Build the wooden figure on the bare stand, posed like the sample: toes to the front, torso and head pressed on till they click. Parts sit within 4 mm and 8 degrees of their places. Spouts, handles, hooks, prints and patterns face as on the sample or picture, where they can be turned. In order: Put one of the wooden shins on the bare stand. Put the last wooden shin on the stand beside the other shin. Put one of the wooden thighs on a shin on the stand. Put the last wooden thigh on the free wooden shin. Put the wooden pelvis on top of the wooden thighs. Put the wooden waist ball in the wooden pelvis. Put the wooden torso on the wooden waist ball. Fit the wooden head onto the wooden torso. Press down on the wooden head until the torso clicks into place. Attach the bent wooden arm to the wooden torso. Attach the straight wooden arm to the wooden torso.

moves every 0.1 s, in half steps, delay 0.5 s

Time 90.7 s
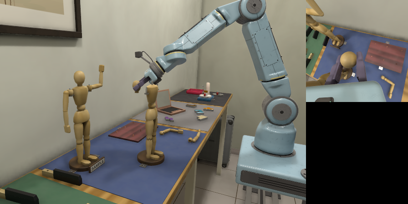C514 R486543474424565497497500600031e594466481

R547454439498486501500
R551458432498484501500
R551464434500484500500
R545476440500488500500
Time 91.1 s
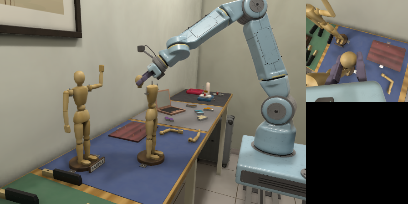C514 R489536470424565494492500600031e599465487

R531486460500492500500
R517494475
R508498491
hold
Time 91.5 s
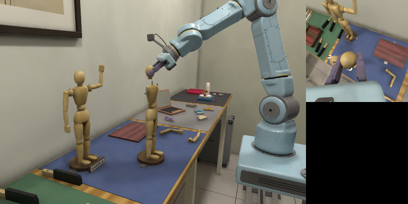C514 R499526458425564486482500598031e609462488

R499500498500498500500
hold
R500500500
hold
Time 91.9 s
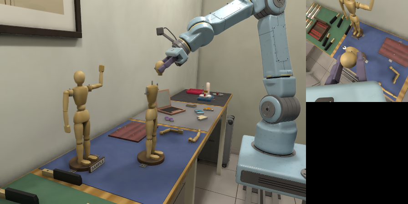C514 R506522449426564482476500597031e615461486

hold
R485500494504500501500
R469500490509500501500e469504490
R466504486511500502500e464506489
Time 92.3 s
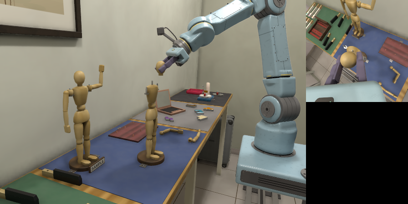C514 R506522448426564481475500597031e615461486

R471510491510500503500
R483514493
R493516498503500501500
R501516502
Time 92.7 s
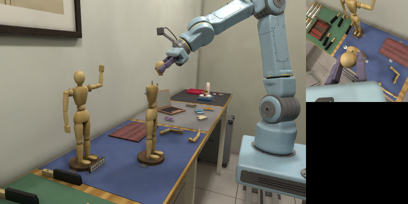C514 R506522448426564481475499597031e614461486

R502514499
R500510500
hold
hold
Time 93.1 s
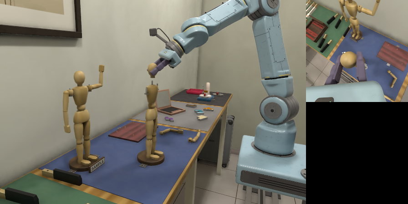C514 R499524445425565486475492596031e607462483

R500508500
R500514500
R500516500
R498518501502500499500
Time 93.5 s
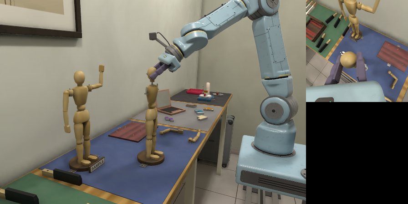C514 R499527446425564486475491596031e607462482

R498520501504500499500
R498520501
hold
R496520501505500496500
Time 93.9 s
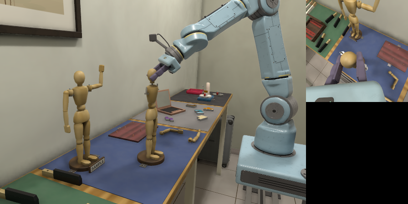C514 R499529446425564486475491596031e606462481

hold
hold
R498510501501500497500
R500500500
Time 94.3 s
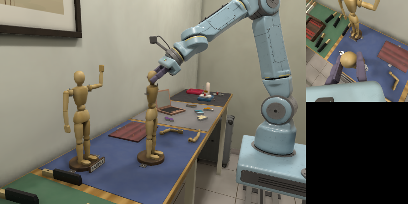C514 R499530445424564486475491596031e605462480

R500494500501500497500
R500488500499500498500
hold
hold
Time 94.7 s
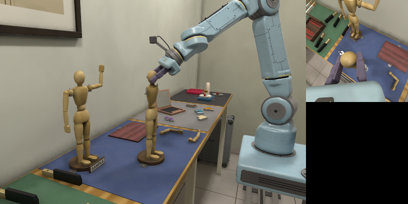C514 R499530446424564486475491596031e605462480

hold
R500504500
R500508500
R500510500
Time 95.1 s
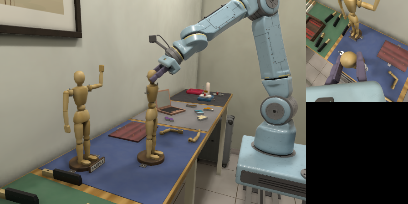C514 R499529446425565486475491596031e606462481

R500506500500500500510
hold
R500502500
hold
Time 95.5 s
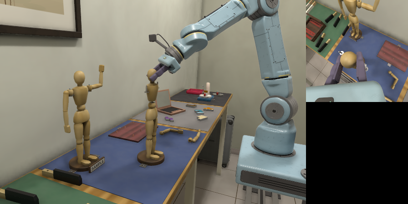C514 R499529446425565486475491596031e606462482

R500500500
R499500503
R499498504
R499484504
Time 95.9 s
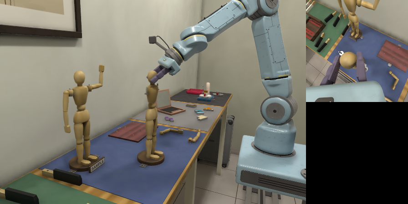C514 R499530446425565486475491596041e606462481

R499468503
R500456500
R501452497
R507460489
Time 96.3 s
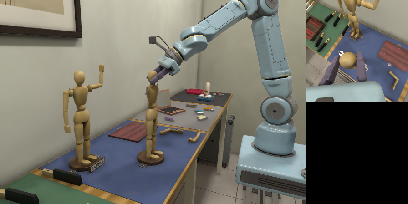C514 R499530446425565486475491596041e605462481

R509474482500500500460
R510492480
R507506485
R504514492
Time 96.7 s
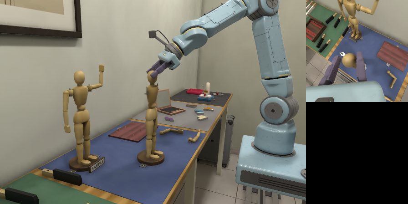C514 R499524446425565486475491596041e607462483

R499518498
R500518500
R500518500
R498526501
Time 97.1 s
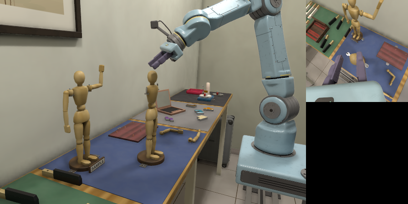C514 R501518443425565486475491596029e610461483

R496532501499500498500
R496540501
R494544502
R496544501
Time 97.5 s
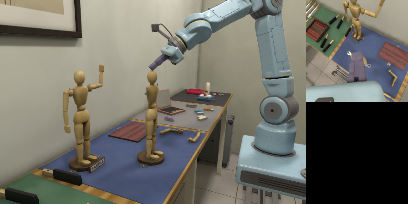C514 R501521442425564486475491596000e610461481

hold
hold
R494544502
R494542502
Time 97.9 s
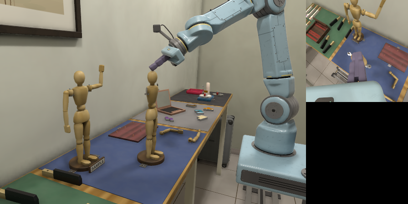C514 R501521442422561486475491596000e610460479

R497526503
R499508503500500487539
R496498508
R497492510501500496500
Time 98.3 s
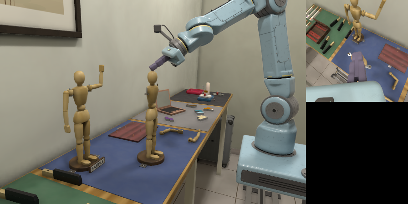C514 R501521442422560486475491596000e610460478

R494494513
R491500516
R491512516
R496522512
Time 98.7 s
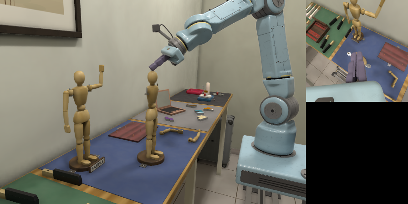C514 R501521442424563486475491596000e610461480

R498532505
R501538502
R501536496
R501528496
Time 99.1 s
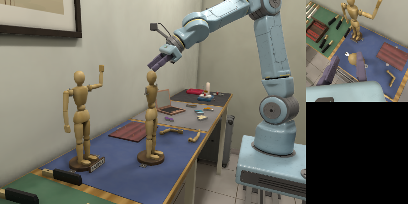C514 R499520446425564486475492596045e609462483

R501516497
hold
hold
R500500500500500500460
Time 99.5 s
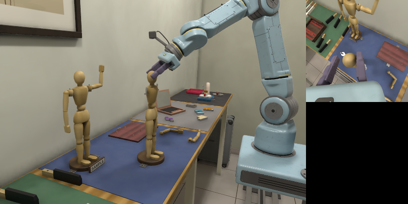C514 R499527446425565486475492596045e607462482

R500500500500500500460
R500500500500500500460
R500500500500500500466
hold
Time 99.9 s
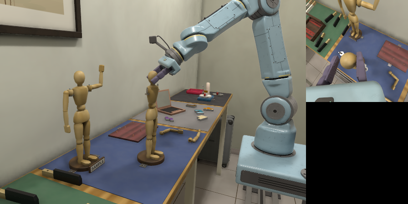C514 R499530446425564486475491596045e606462480

hold
hold
R500496500
R499492498
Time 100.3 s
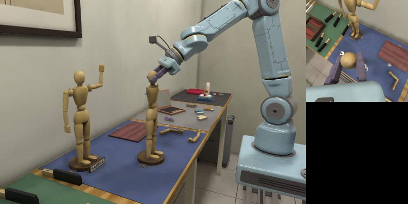C514 R499530446425564486475491596032e606462480

R499492498
R500496500
R501498502
R500498500
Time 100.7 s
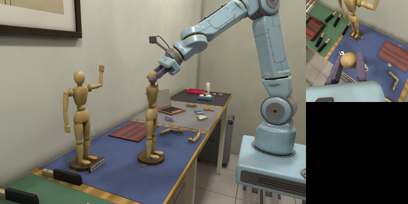C514 R499530446425564486475491596031e606462480

hold
hold
R500504500
R500510500
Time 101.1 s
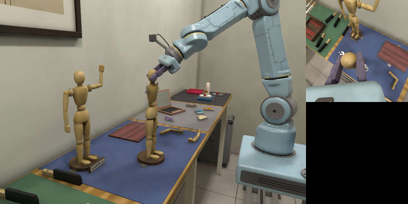C514 R499529446425564486475491596031e606462481

R500510500
R502506499500500500510
hold
R501502502
hold
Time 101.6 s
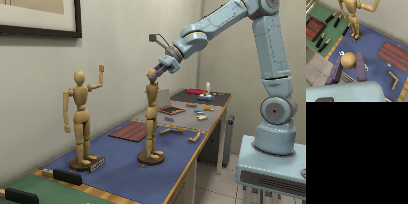C514 R499529446425564486475491596031e606462481

hold
R499500503
R502496506
R515484507
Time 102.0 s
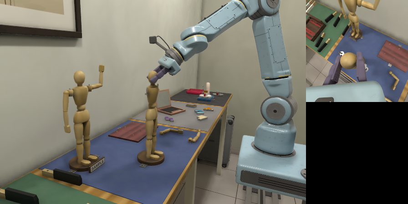C514 R499530445425564486475492596034e606462480

R530474509
R533476510497502499500e545490489
R525484512497504497500
R521488512495506498500
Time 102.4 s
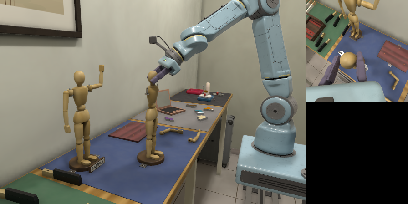C514 R499530446425564486475491596041e606462480

R518496521490512495500
R514508529484520491491
R510520537480524486500
R513524538478526486500
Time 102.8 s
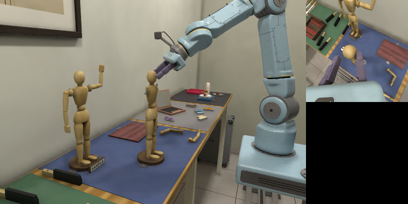C514 R504526448425564486475492597041e613460480

R513526538476528487500
R510528537476530487500
R510530537478528486500
R512530534478526486500
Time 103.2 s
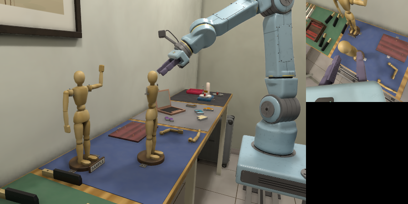C514 R508525452426567488484501599038e618459480

R511532532478528486500
R509534531478528486500
R510536528478528486500
R510536530476528487500
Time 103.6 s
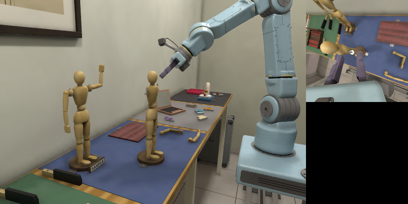C514 R511531460431572491506518598032e618460482

R510536528476528487500
R510538530478528486500
R510538528478528484500
R509536526478526486500
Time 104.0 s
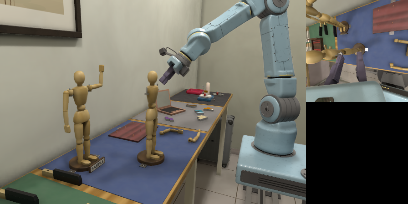C514 R513537467436577492526531592032e616460485

R510536528476526487500
R510536528476528487500
R510536528478528486500
R509538526478528486500
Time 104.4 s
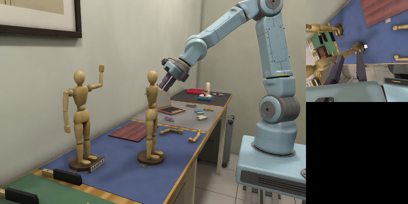C514 R516546474443582491550543575032e613462490

R509538526478528486500
R510536528478528486500
R510536528478528486500
R509536526476526487500
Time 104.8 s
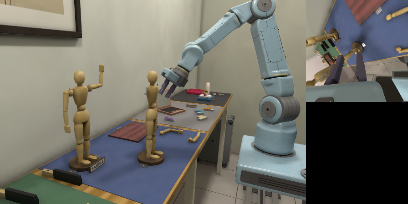C514 R518554480450585487568549554032e610464497

R509536526476526487500
R510536528478528486500
R509536526478528486500
R509536526478528486500
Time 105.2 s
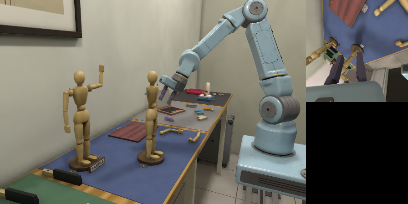C514 R520561485455588484581548533032e607467504

R509536526478528486500
R507534527478528486500
R507534527476528487500
R510536528476526487500
